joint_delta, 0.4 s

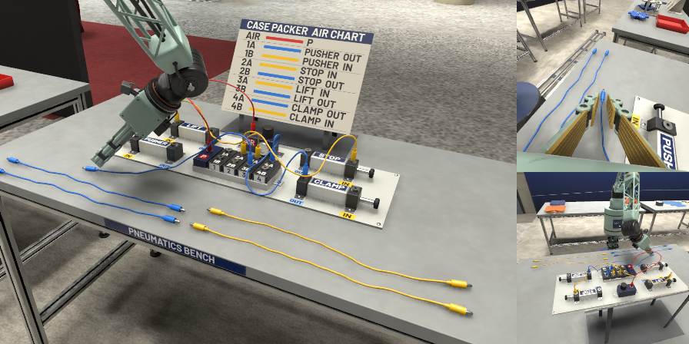R joints 13 60 82 43 69 35, 856 27 54, -17 69 -70, 97 25 0, 21. Torso joints 167. Camera 128 -725 567, 80 34 -49, 41 -91 3

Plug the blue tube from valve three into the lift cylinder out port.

R482506522520470487500
